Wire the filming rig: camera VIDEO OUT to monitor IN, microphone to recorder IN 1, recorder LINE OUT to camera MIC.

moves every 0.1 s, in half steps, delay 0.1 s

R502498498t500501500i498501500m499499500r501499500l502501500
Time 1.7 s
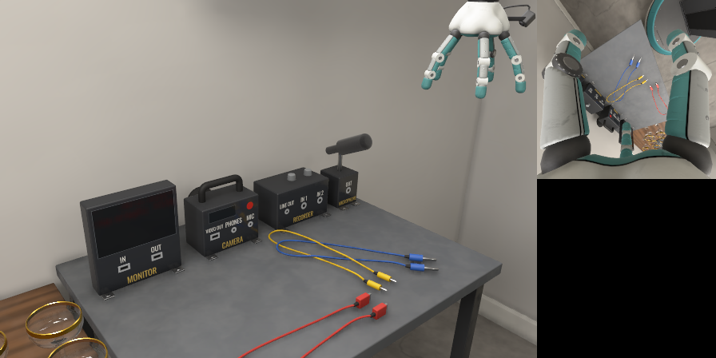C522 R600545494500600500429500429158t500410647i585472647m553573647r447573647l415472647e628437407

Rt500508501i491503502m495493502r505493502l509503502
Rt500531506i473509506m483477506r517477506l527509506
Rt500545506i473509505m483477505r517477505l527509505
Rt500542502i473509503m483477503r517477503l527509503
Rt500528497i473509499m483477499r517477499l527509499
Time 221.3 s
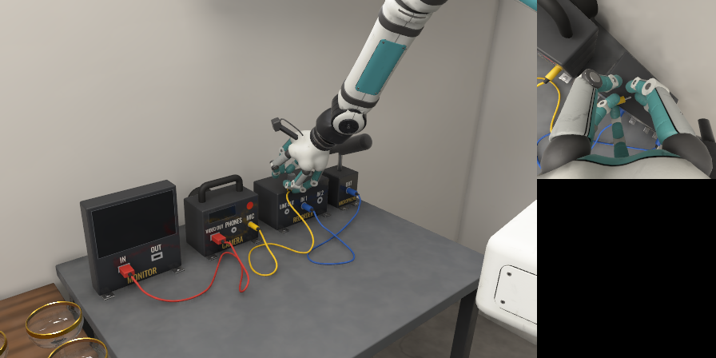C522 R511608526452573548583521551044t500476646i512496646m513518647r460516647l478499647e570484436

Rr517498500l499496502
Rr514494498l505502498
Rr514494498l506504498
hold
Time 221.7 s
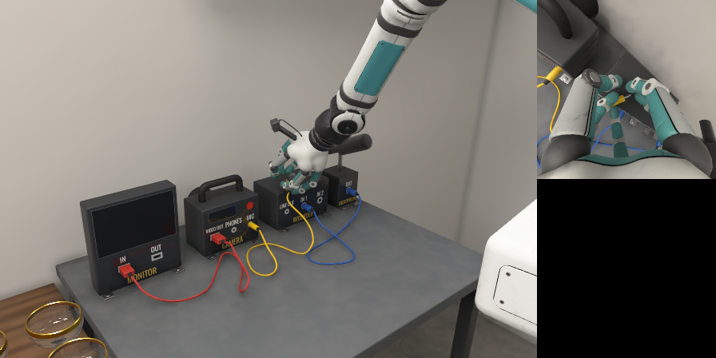C522 R511608526452573548583521551044t500476646i512496646m513518647r459516647l481498647e570485436

hold
hold
R493494505r514494499
R496494503
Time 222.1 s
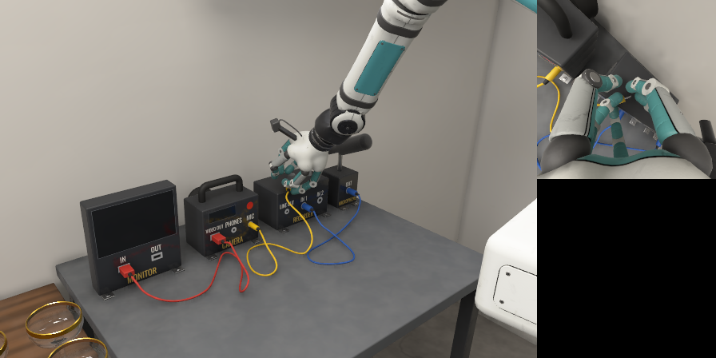C522 R511608526452573548583521551044t500476646i512496646m513518647r459516647l483500646e570485436

R498494500
R500494498
R501492496l502500500
R503490496
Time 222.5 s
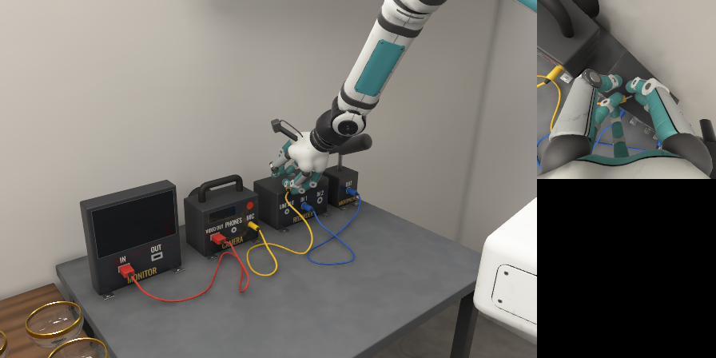C522 R511608525451572549583521552042t500476646i512496646m513518647r462515648l484500646e570484436

R502492498r510496498l500501500
Rr510496499l501500499
hold
hold
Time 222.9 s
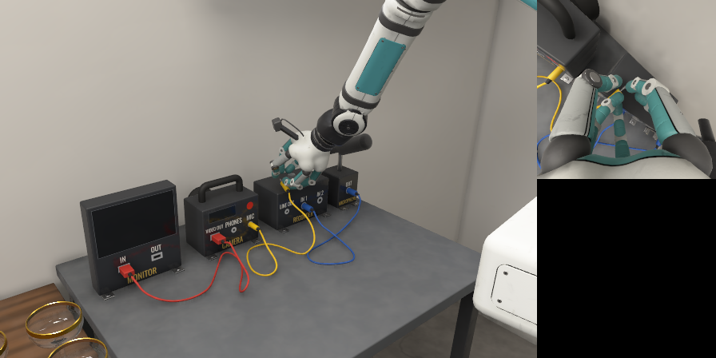C522 R511607525450572549583522552034t500476646i512496646m513518647r473511647l486500645e570483436

hold
hold
hold
R502498498
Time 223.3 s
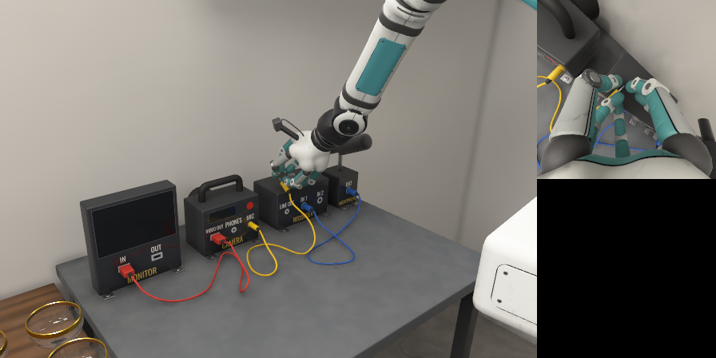C522 R511607525450572549583522552034t500476646i512496646m513518647r474510647l486500645e570483436

hold
hold
hold
hold
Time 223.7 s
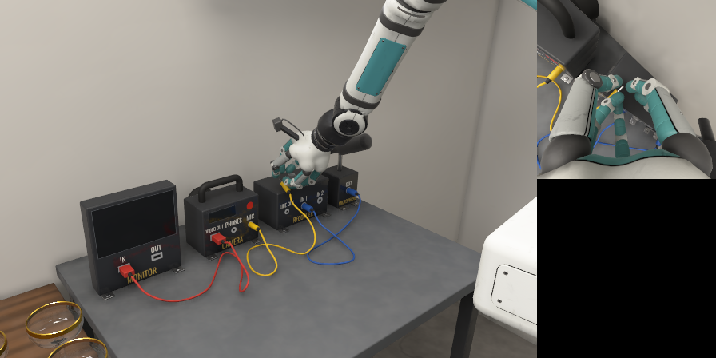C522 R512607525450572549583522552034t500476646i512496646m513518647r474510647l486500645e570483436

hold
R503500496
R503502496
R500504498
R500504498
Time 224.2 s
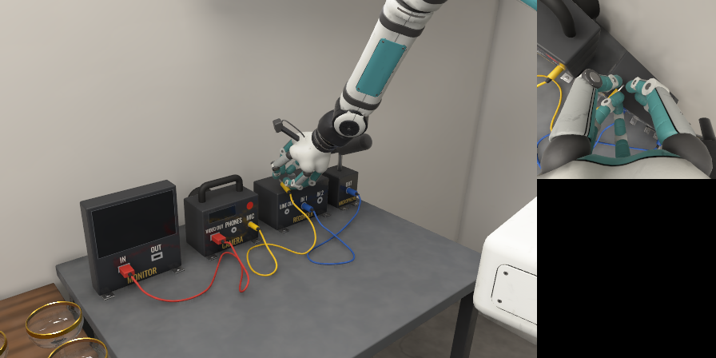C522 R512608525450571549583522552034t500476646i512496646m513518647r474510647l486500645e570484436

hold
hold
hold
Rr517503500l500496501
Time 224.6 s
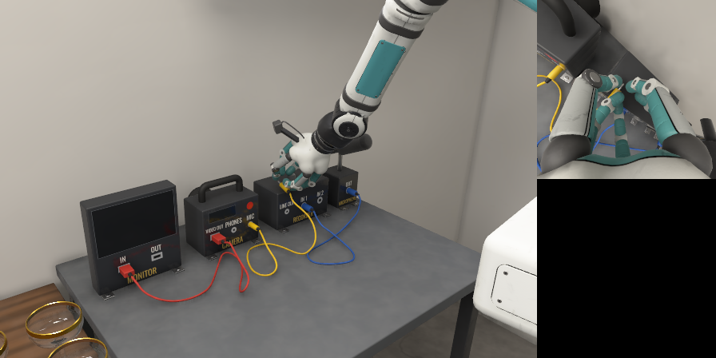C522 R512608525450571549583522552034t500476646i512496646m513518647r474510647l486500645e570484436

hold
hold
hold
hold
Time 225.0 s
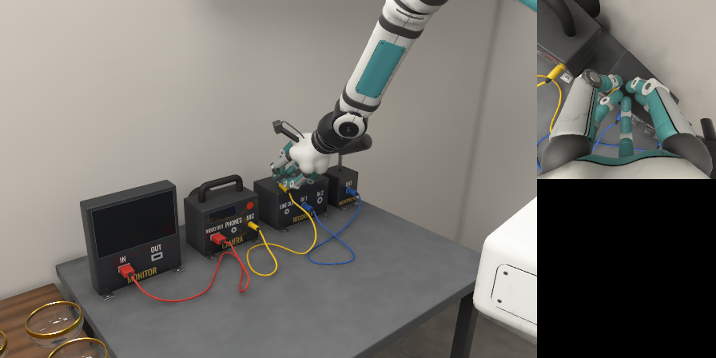C522 R512608525450572549583522552026t500476646i512496646m513518647r490513647l487496646e570484436

hold
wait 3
R498502500
R496504503
R495504505
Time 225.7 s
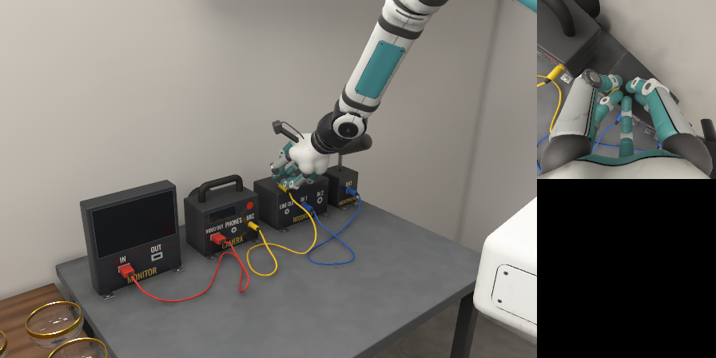C522 R511609525450571549583522552026t500476646i512496646m513518647r491513647l487496646e570485436

R495502505l500499501
R495500507l498499502
R495498507l497499503
R497498504l495500503
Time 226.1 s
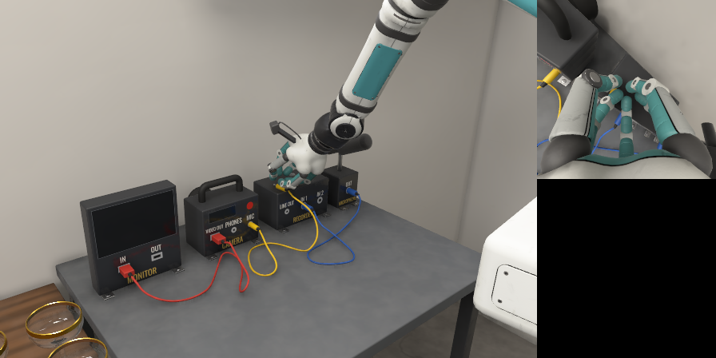C522 R510609527450572549583522552026t500476646i512496646m513518647r491513647l488495647e569486437

Rl494501502
R500500500l494501502
Rl493501501
Rl493501501
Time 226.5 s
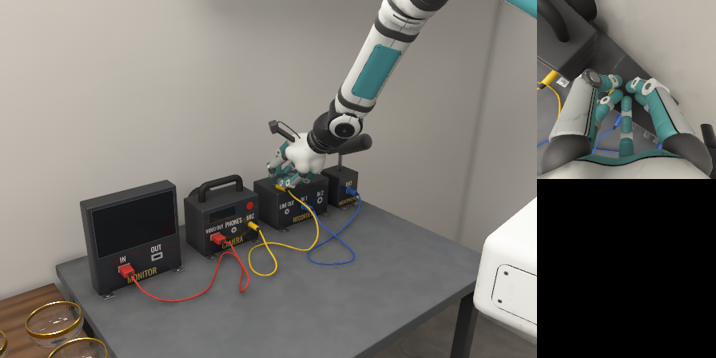C522 R509609527450572549583522552026t500476646i512496646m513518647r491513647l487496647e569486437

R500500502l493501501
R495500505
R493500507
R495502507l496500502
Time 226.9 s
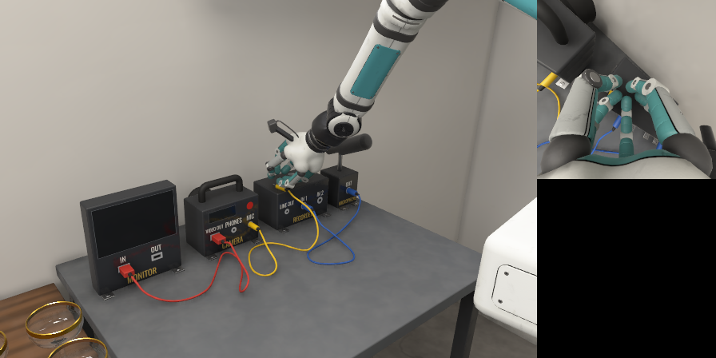C522 R508609528450572549583522552026t500476646i512496646m513518647r491513647l485496646e569487437

R495502507l498499503
R495500507l500499503
R497498504l502499502
R500494500
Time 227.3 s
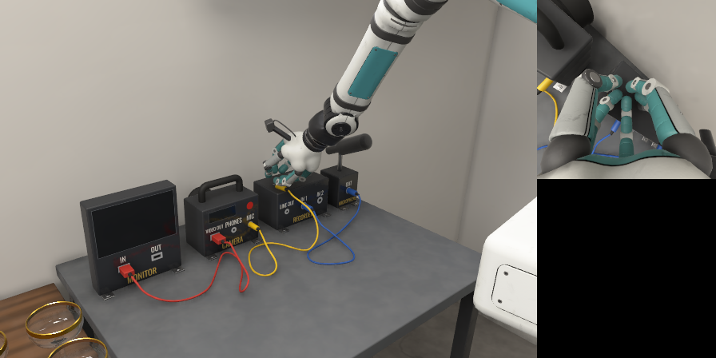C522 R507609529450572549583522552026t500476646i512496646m513518647r491513647l486495648e568488437

R500492500l502500499
R502490500l501501498
R502494498l500501498
hold
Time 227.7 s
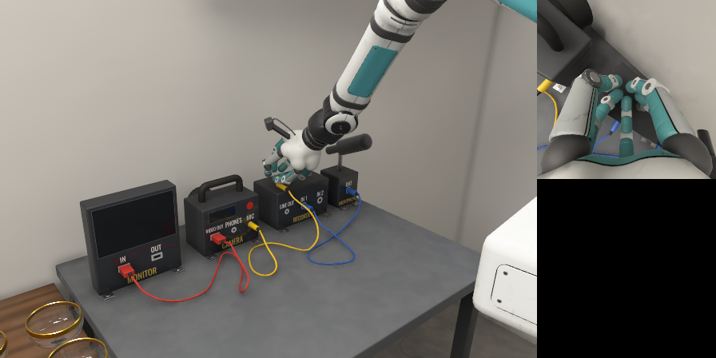C522 R507608530450571549583522552026t500476646i512496646m513518647r491513647l488496647e568487437

hold
hold
hold
hold
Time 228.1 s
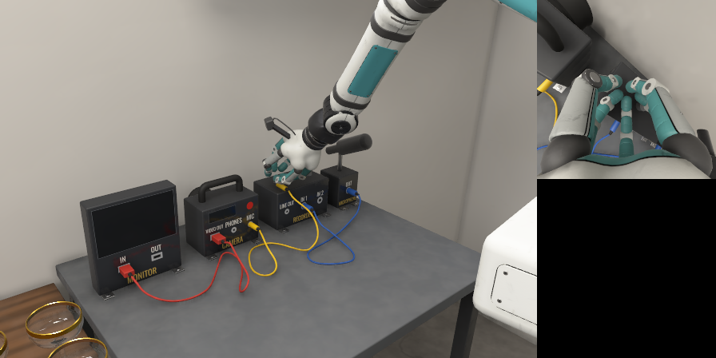C522 R507608530450571549583522552026t500476646i512496646m513518647r491513647l487496646e568487437

R503498492
R504498488
R504498484
R504498484
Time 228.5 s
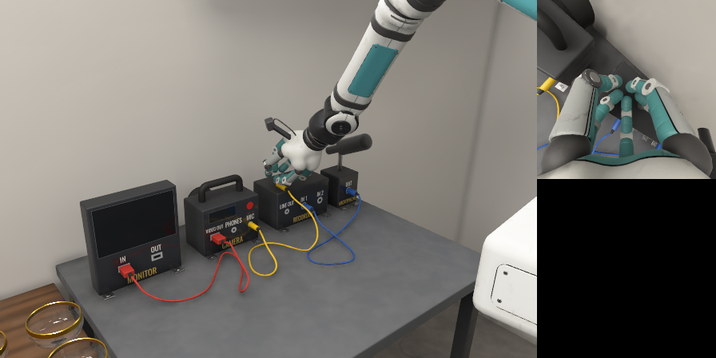C522 R507608528450572549583522552026t500476646i512496646m513518647r491513647l487496646e568486436

R504498486
R506500487
R506500487
R506502489
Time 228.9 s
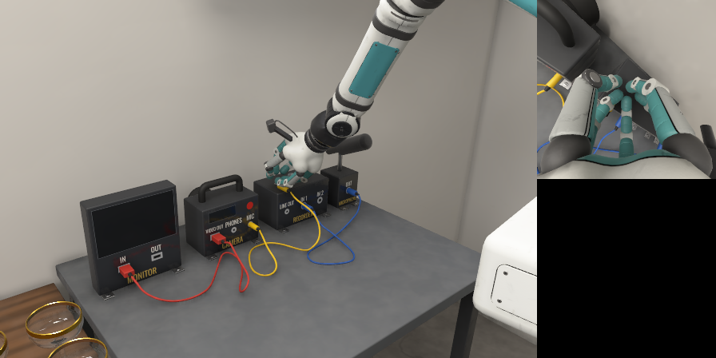C522 R508608525450571549583522552026t500476646i512496646m513518647r491513647l487496646e569485436

R503504492
R503504496l499500501
Rl498500501
Rl496499501
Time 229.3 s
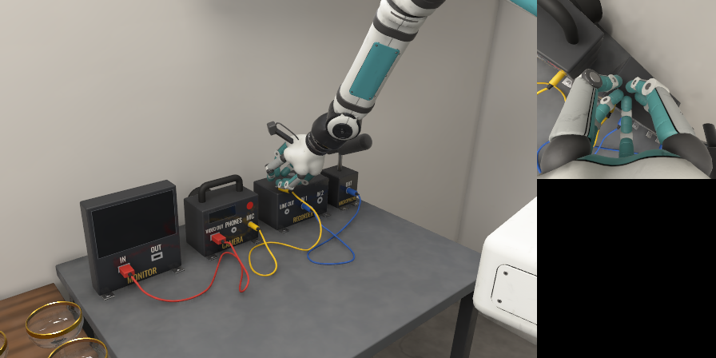C522 R509609524450571549583522552026t500476646i512496646m513518647r491513647l488496646e568485436

Rl495499502
Rl494499502
R500500498l493500503
Rl492500503
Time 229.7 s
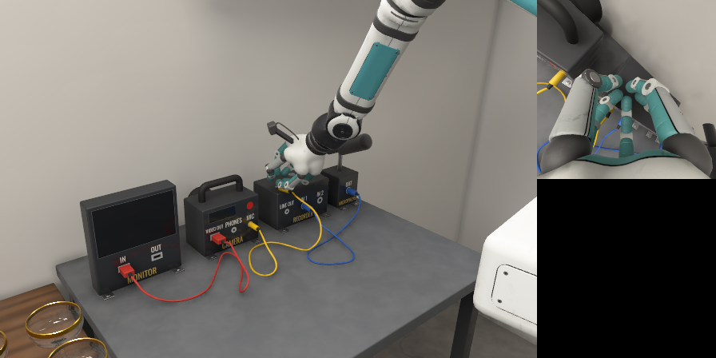C522 R508609524450571549583522552026t500476646i512496646m513518647r491513647l487495646e568485436

Rl492500504
Rl492501504
Rl492501504
hold
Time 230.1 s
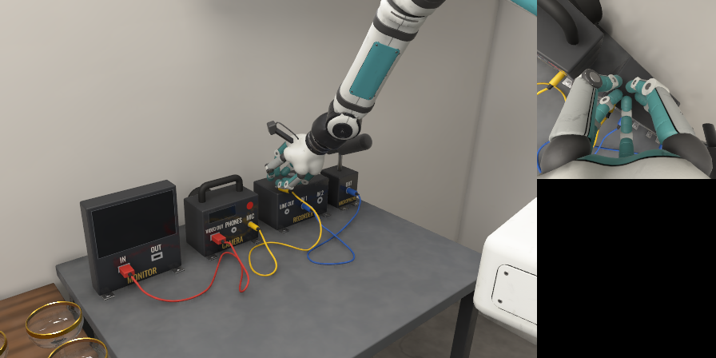C522 R508609524450571549583522552026t500476646i512496646m513518647r491513647l487496647e568485436

Rl492501503
Rl491501503
Rl491500503
hold
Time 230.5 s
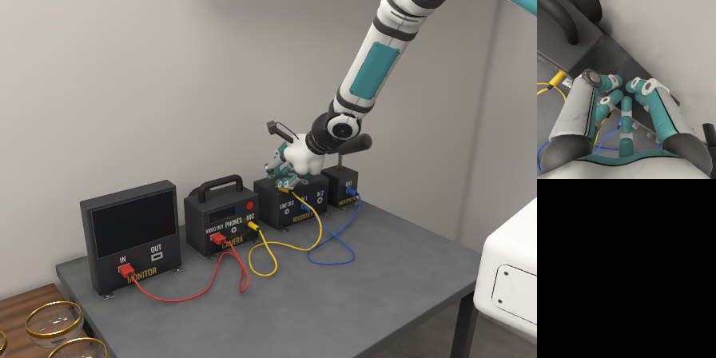C522 R508609524450571549583522552026t500476646i512496646m513518647r491513647l487496647e568485436

Rl491498502
R500502500500502500500
R500502502500504500500l491497503
R497502504500506500500
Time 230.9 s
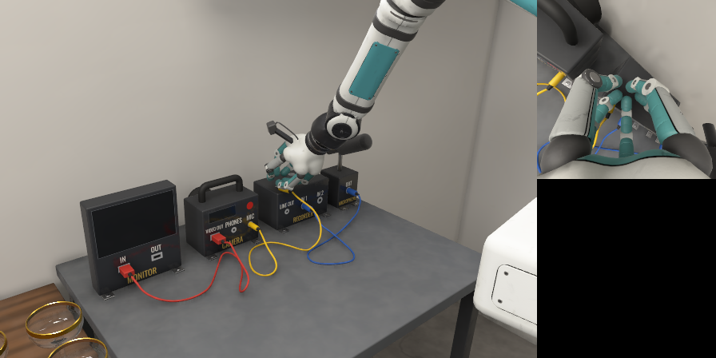C522 R508609525451571550583522551026t500476646i512496646m513518647r491513647l486495646e568485436

R496502503500506500500l493499504
R496502503500506500500l494502504
R497502504500508500500l497505503
R499500504500508500500l500507501
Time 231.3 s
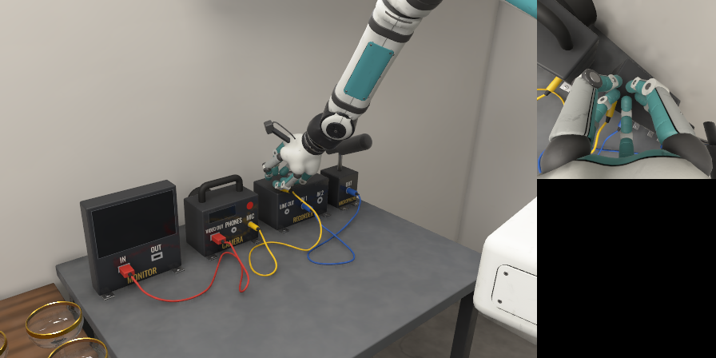C522 R507609526453572552586522547026t500476646i512496646m513518647r491513647l482494649e567486435

R497498504500506500500l504507499
R497496504500506500500l505501497
R497496504500506500500l507497495
R497496504502506500500r499499499l505493496
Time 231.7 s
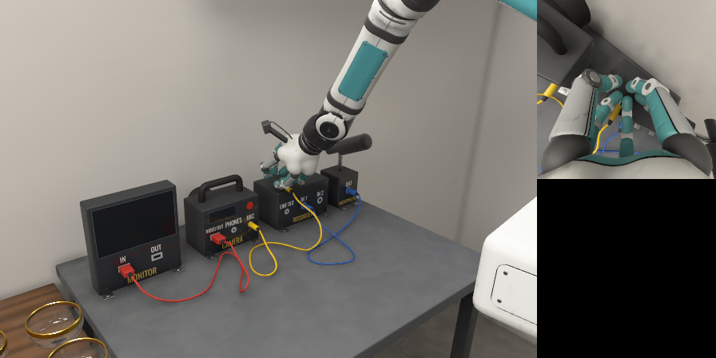C522 R507609527456572554588522542026t500476646i512496646m513518647r491514647l487498647e566486435

R498498502502506500500r499499500l502496498
Rl498500501
R500498500
hold
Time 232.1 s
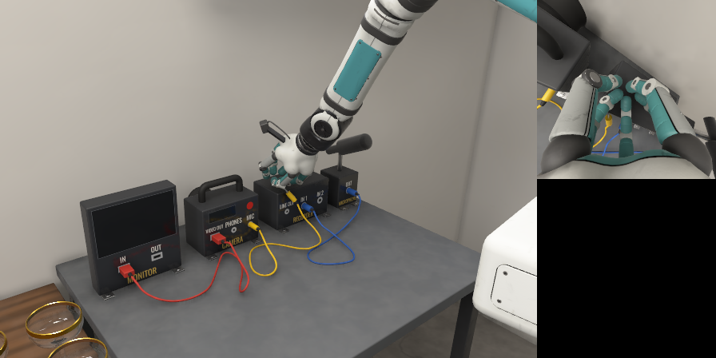C522 R506609528457571556589522540026t500476646i512496646m513518647r490513647l488495646e565487435

Rr501500500
hold
hold
hold
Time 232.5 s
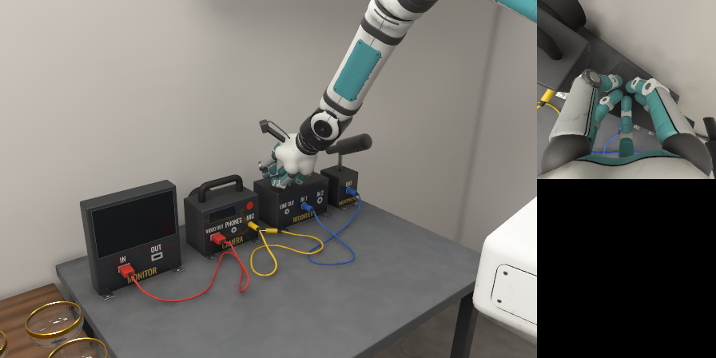C522 R506609528457571556589522540025t500476646i512496646m513518647r491513647l487496646e565487435

R512490483
R524482469498498500500
R537482450496492497500
R545496435495486495500
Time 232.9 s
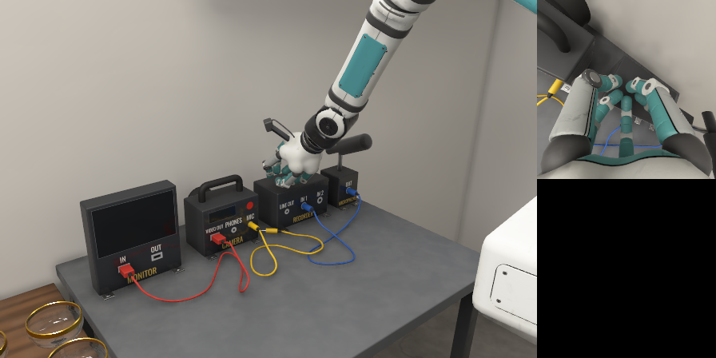C522 R510607522457572554588522542025t500476646i512496646m513518647r491513647l487496646e567481433

R546512429493484493500
R543526433493484493500
R528546453495488495500
R515564476496492497500
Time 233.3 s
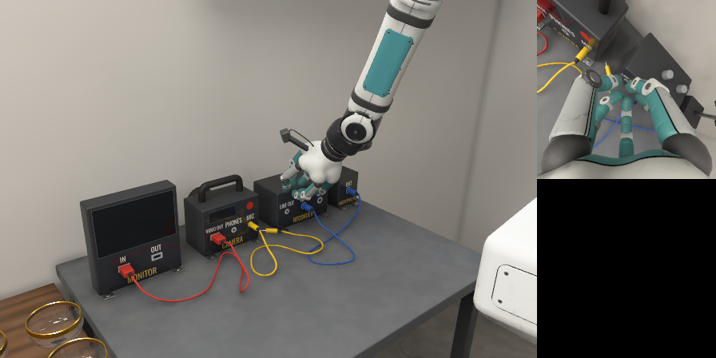C522 R519612509455576546584520551025t500476646i512496646m513518647r491513647l487496646e571477432

R505574493
R502570500
R500556502
R500538502
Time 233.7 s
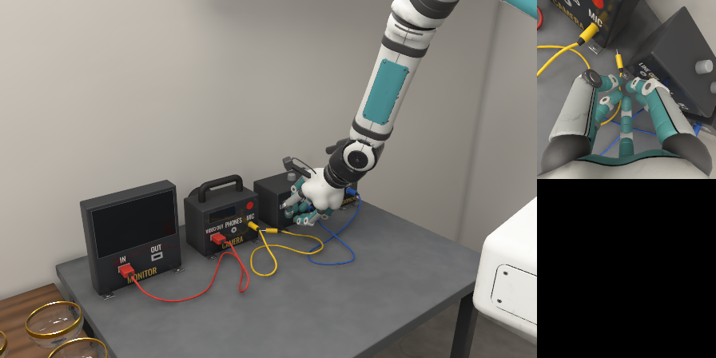C522 R519627508454577544583520552025t500476646i512496646m513518647r491513647l487496646e569489438

R500520500
hold
hold
hold
Rt500504500i504499500m498497500r505494500l505502500
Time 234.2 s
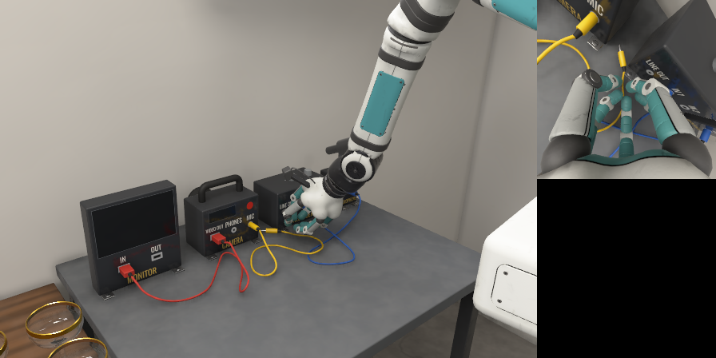C522 R519630508454577544583520552025t500476646i512496646m513518647r491513647l487496646e568491438

hold
Rl505502500
hold
hold
hold
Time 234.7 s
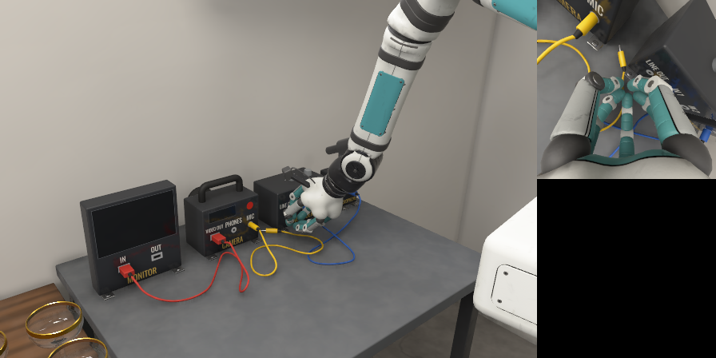C522 R519630508454577544583520552017t500480646i515495646m511515647r495509648l492496647e568491438

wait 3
R497508506495498495500
R494518513491496491500
R494524515493496491500
R496524512495496495500
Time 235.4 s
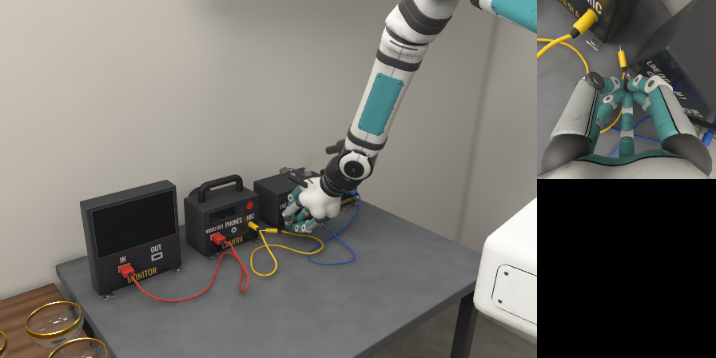C522 R518633510457581540583518553017t500480646i515495646m511515647r495509648l492496647e567495439

R499520506
R502514500
R506506489
R511502479500500498500
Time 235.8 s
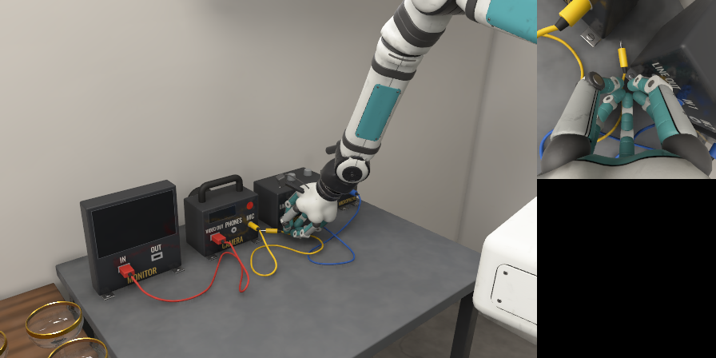C522 R518637511457582538583518553016t500480646i515495646m511515647r496509647l493496646e567498440

R514500474
R516500470
R516500472
R516498474
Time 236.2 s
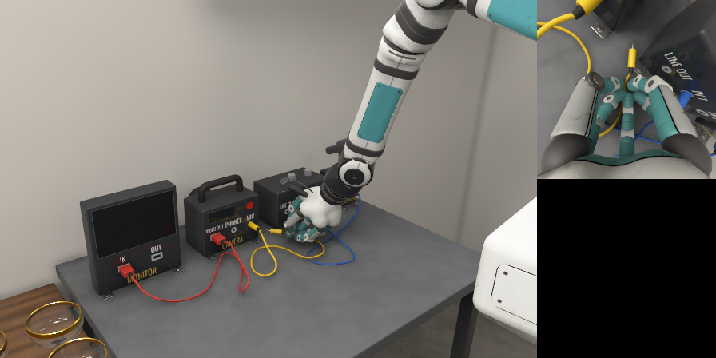C522 R520637506458582538583517553016t500480646i515495646m511515647r497508647l493496647e567495440

R516498472
R516500472
R514498474
R513498478
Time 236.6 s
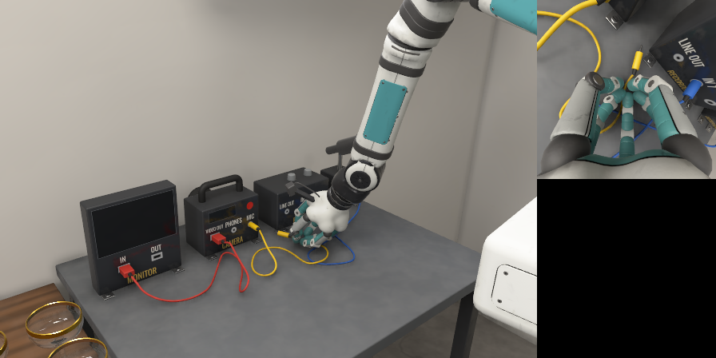C522 R523637500458582538583517553016t500480646i515495646m511515647r497508647l493496647e568492439

R508500485
hold
hold
hold
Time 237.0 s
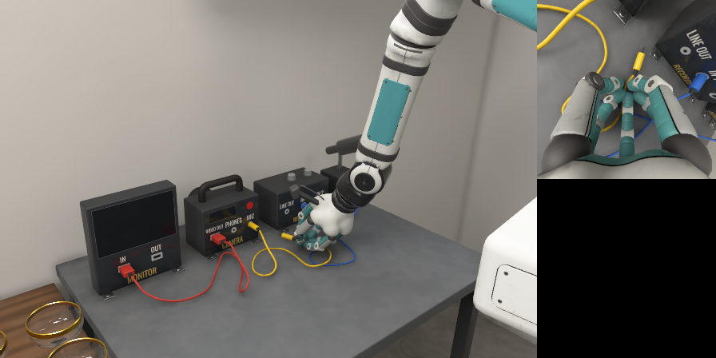C522 R525637498458582538583517553016t500480646i515495646m511515647r497508647l493496647e568492439

R500484498502498502500r498498500
R500470500503494504500
R499464504507488509500
R499470506508484513500
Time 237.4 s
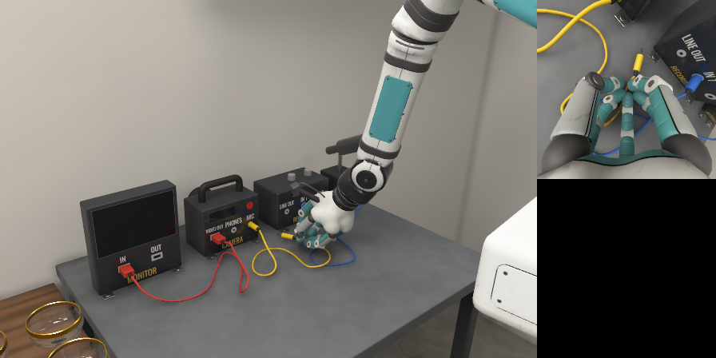C522 R524634498455581538581518556016t500480646i515495646m511515647r496508647l492496647e570489438

R499478506508484513500
R499482506509486509500
R499488504505492505500
hold
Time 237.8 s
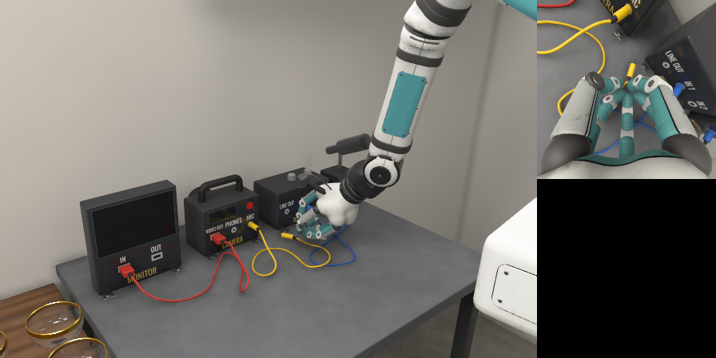C522 R524629499445575538573520566016t500480646i515495646m511515647r496508647l492496647e573488440

hold
hold
Rt500496500i485505495m502503500r492508501l488498501
hold
Rr492509500l488497500
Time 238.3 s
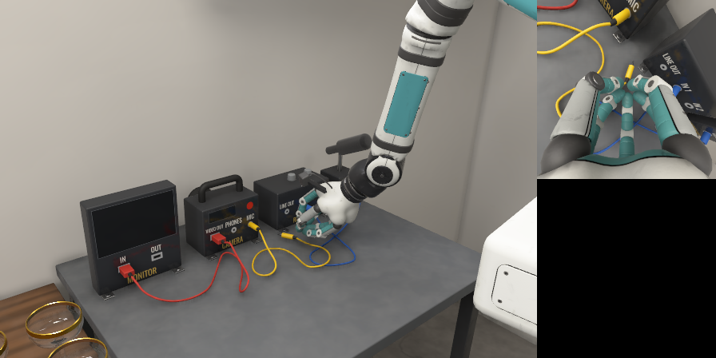C522 R524629500445574538572521566021t500478646i509497645m512516647r493511648l487495647e573488440

Rr495505499l494498499
hold
hold
Rr500501500
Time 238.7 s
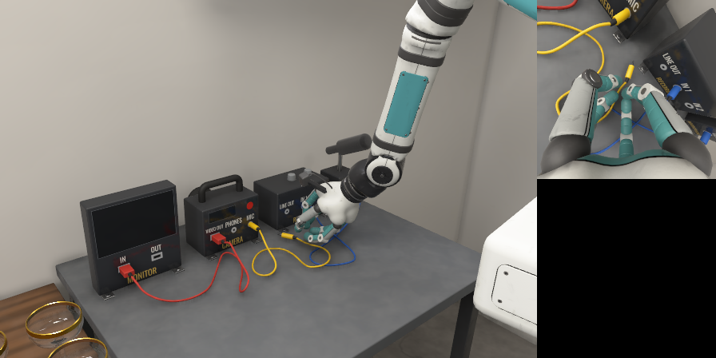C522 R524629500445574538572521566030t500476646i501500641m513518647r487518647l479493646e573488440

hold
hold
Ri504499503
hold
Ri503499502
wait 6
R487500510498494498500
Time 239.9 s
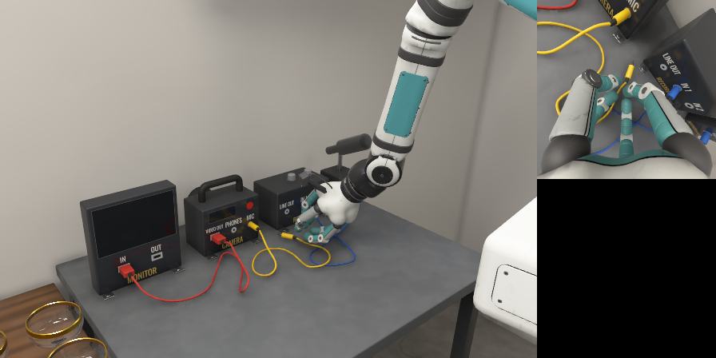C522 R524629500445574538572521566030t500476646i504499644m513518647r487518647l479493646e573488440

R473500523495486493500
R464502529493484489500
R462502531493484489500
R466512526497486492500
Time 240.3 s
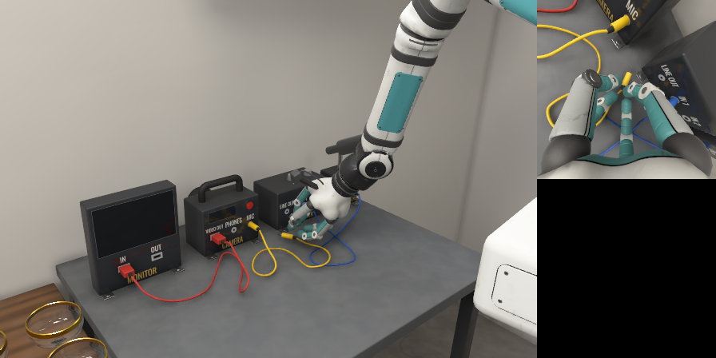C522 R517630504446579530567519571030t500476646i504499644m513518647r487518647l479493646e571492440

R476526517499492496500
R487528508
R496522503500500500500
R500512500
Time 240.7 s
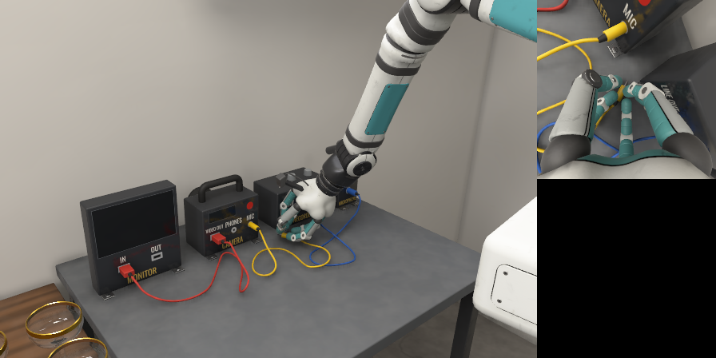C522 R513635508447581526564518575030t500476646i504499644m513518647r487518647l479493646e569499442

hold
R500500498r498501500l498501501
Rr496501501
Rr499497500l502503500
Rr499496500
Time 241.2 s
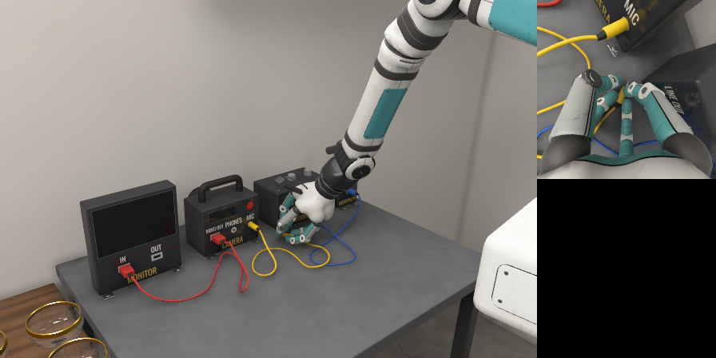C522 R513636508447581526564518575029t500476646i504499644m513518647r488518646l480493646e569499442

Rr499496500l502503500
Rr499496500l502503500
Rr499495500
Rr498495500l502504500
R500500498
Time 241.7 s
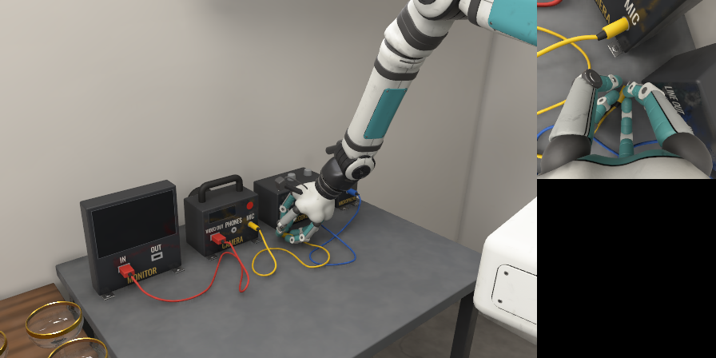C522 R513636508447581526564518575028t500476646i504499644m513518647r489516647l482493647e569499442

Rr498495500l501505500
Rl501505500
Rr498496500
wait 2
R500488498
R503474496
